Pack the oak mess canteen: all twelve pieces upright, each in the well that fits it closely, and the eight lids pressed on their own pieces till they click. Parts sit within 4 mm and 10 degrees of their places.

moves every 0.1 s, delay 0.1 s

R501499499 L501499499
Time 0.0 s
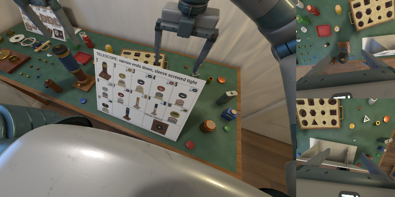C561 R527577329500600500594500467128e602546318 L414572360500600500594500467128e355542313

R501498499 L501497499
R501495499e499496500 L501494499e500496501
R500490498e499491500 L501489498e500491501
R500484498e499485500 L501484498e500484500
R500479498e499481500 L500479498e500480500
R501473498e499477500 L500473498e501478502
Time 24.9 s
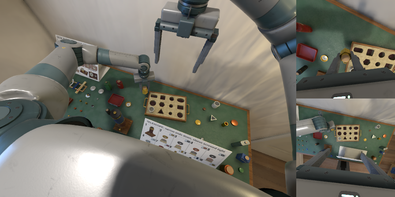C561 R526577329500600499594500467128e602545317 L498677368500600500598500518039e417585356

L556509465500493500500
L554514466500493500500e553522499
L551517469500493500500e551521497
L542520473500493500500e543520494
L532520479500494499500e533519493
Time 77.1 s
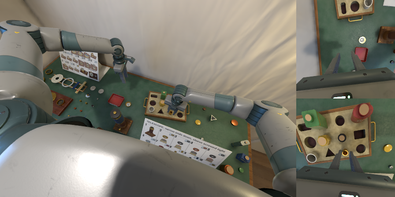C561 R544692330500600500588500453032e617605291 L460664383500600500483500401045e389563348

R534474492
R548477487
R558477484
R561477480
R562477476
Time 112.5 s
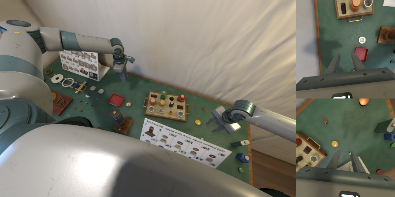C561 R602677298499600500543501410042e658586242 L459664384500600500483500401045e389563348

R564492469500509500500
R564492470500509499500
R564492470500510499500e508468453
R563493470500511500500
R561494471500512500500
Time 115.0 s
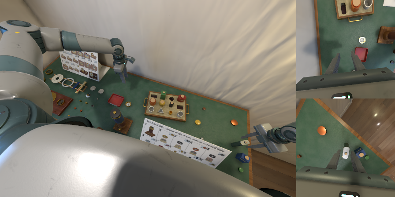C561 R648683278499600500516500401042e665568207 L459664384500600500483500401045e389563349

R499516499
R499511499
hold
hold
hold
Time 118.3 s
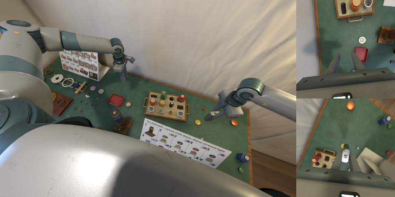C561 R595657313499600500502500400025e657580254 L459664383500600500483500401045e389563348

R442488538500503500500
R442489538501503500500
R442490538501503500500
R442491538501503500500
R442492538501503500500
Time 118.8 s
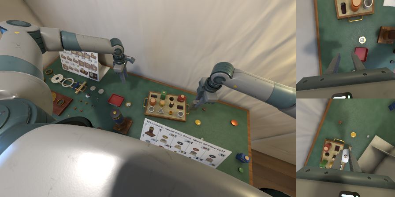C561 R572653329500600500497500400025e641584280 L459664383500600500483500401045e389563348

R442493538501503501500
R442495537501503501500
R442497537501504501500
R442499538501504500500
R443502538501504500500
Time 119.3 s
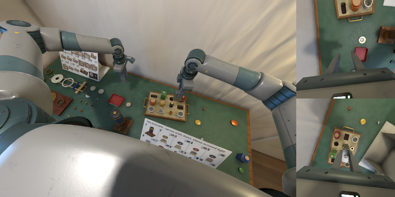C561 R548651345499600500493500400025e620586300 L459664383500600500483500401045e389563348

R443505538501504500500
R444510537501504500500
R447518535501505500500
R452527532502505500500
R463538525502504501500
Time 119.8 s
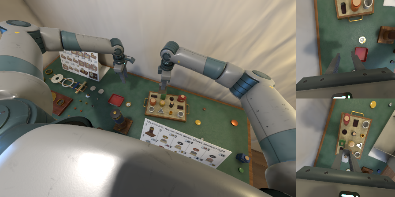C561 R526653360500600499487499401025e595587313 L460664383500600500483500401045e389563348

R476546517502503501500
R488549508
R496546503
R500537499
R502525499
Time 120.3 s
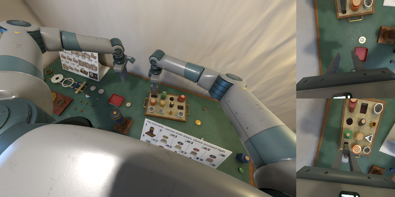C561 R513670368499600500482500402025e580594314 L460664383500600500483500401045e390563348

R501514498
R501506499
hold
hold
hold
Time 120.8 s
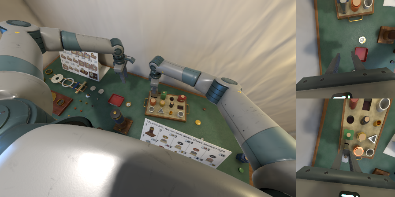C561 R513679368499600501482501402025e578598313 L460664383500600500483500401045e390563348

hold
hold
R501499498
R502499497
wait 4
R501501498
R502503498500501500500
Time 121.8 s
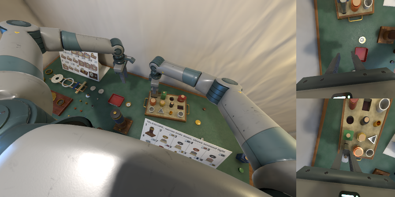C561 R514679368499600501482501402025e579598313 L460664383500600500483500401045e390563348

R502505498
R502506498
R501506498
R501506498
R501506498
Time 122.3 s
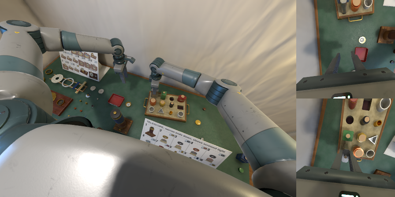C561 R514682368499600501481500402025e578599312 L460664383500600500483500401045e390563348

R501507498
hold
R501502499
hold
R501499498500500499500
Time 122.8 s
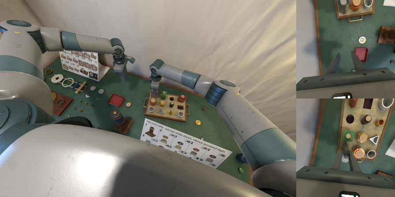C561 R514684368499600501481500402025e578600312 L460664383500600500483500401045e390563348

hold
hold
R501502498
R501505498499500500510
R501506498500500500507
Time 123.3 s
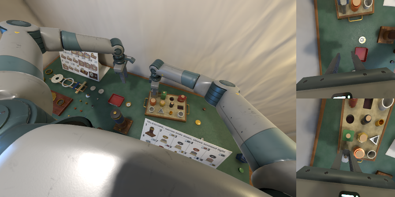C561 R514685368499600501482501402025e578600312 L460664383500600500483500401045e390563348

hold
R501501499500500500500
R501499499
hold
hold
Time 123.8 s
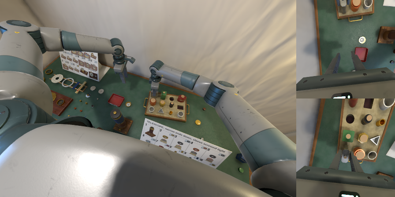C561 R514686368499600500482500402032e577601312 L460664383500600500483500401045e390563348

R500491498
R500483498
R500471499
R502464498
R508465493500501500500
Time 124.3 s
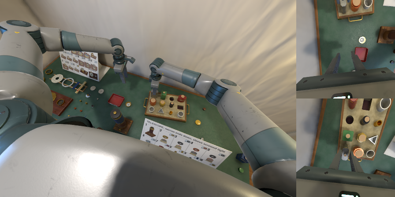C561 R514681368499600500482500402032e578599312 L460664383500600500483500401045e390563348

R517473485500503500500
R531482474500505500500
R542489464500507500500
R551494457499507500500
R554497453499507500500e559508470
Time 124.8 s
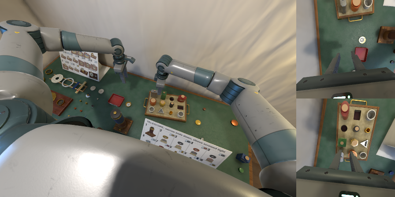C561 R524671360500600501476501403032e592595311 L460664383500600500483500401045e390563348

R555499452499507500500
R555501452499506500500
R556501453499506500500
R556502452499505500500
R556503452499505500500
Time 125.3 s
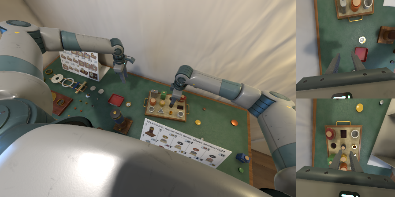C561 R547671341499600501467501406032e617598297 L460664383500600500483500401045e389563348

R556503453499505500517
R555504453499505500500
R555504453499505500500
R555504453499504500500
R555504453500504500500
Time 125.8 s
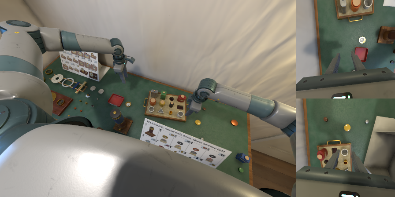C561 R569673322499600501461500408049e638597276 L459664383500600500483500401045e389563348

R555504452500504500500
R555504453500505500500
R555505453499505500500
R554505453499505500500
R554506453499504500500
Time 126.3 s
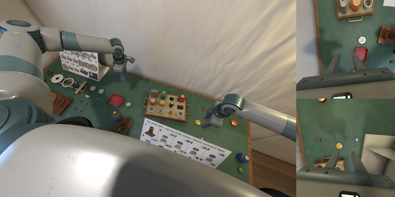C561 R592675304499600501455500411049e654591251 L459664384500600500483500401045e389563348

R554505453500504499500e521473439
R555506453500505499500e518470439
R554506453500505500500
R554506453500505500500
R554506454500505500500
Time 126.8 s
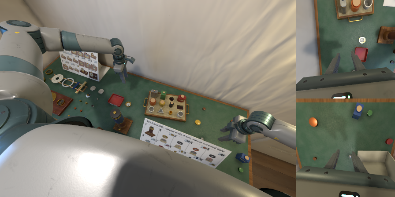C561 R612677287500600501450500414049e663580224 L459664384500600500483500401045e389563348

R554506454500506500500
R554507454500506500500
R553507454500507500500
R551508456500507500500
R545507462500507500500
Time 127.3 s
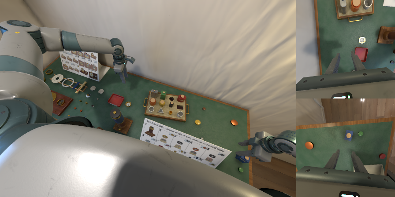C561 R637681266499600501442500419049e664567202 L459664384500600500483500401045e389563349

R536508469500506499500
R523510480500504499500
R511511489
R503509496
R500506499
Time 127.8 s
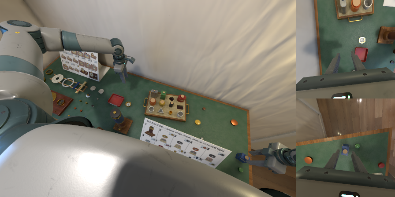C560 R649685257500600501437500423049e663561194 L459664384500600500483500401045e389563349

hold
hold
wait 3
R499499500
R498499500
hold
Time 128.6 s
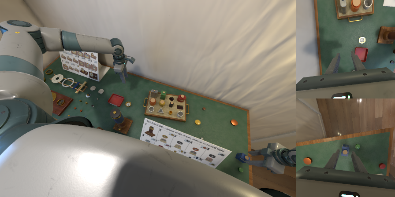C561 R649687257500600501437500423049e663562194 L459664384500600500483500401045e389563349

R498499500
hold
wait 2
R500504500
R500511501
R500519501
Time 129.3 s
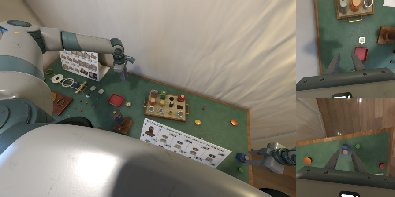C561 R649687257500600501437500423049e663563195 L459664384500600500483500401045e389563349

R500525500
R499526500
R499523499
R499517500
R500510500
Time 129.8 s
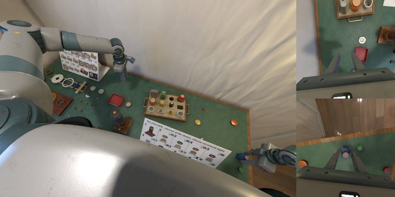C561 R649696257500600500437500423049e663568199 L459664384500600500483500401045e389563349

R499505500
hold
R499500499
R499499499500500500460
R500499499500500500460
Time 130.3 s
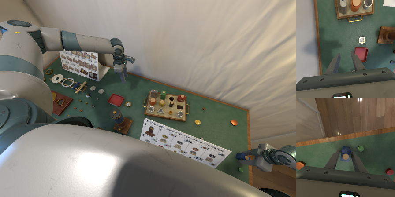C561 R649699257500600501437500423049e663570200 L459664384500600500483500401045e389563349

R500499499500500500460
R500499499500500500490
R499499500500500500490
R499499500500500500490
hold
hold
R499499499
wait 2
R499492499
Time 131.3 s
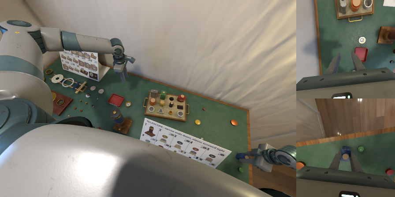C561 R649699257500600500437500423033e663570200 L459664384500600500483500401045e389563349

R499484499
R500471499
R498463500
R494462505500498500500
R486467512500496500500
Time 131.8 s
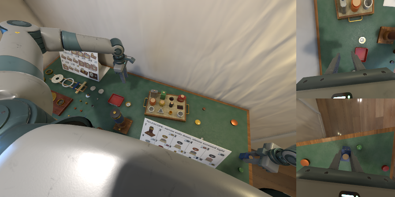C561 R649690257500600501437500423033e663566197 L459664384500600500483500401045e389563349

R475474524500493500500
R464478535500492500500e503512525
R457482543500491500500e504518536
R454484547500491500500e503522545
R452486548500492500500e501526549
